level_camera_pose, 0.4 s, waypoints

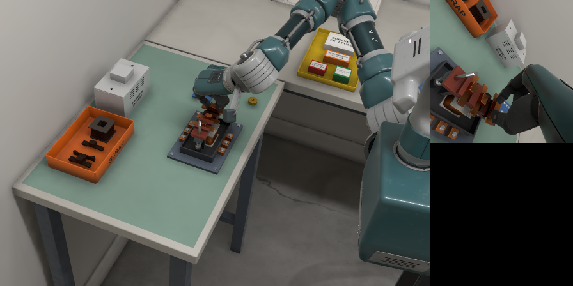R 53 874 1000, 12 92 37, -92 -3 38, 4, tips 15 32 124, 16 58 125, 7 44 63, -10 42 56, -22 42 51. Base. Camera 977, 5 71 70, 100 -7 0
R513719500512592537408497538004t500500500i500500500m500500500r500500500l500500500 B500500500

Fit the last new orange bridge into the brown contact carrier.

R513720499511594534408497538000t501511497i502490497l501499501
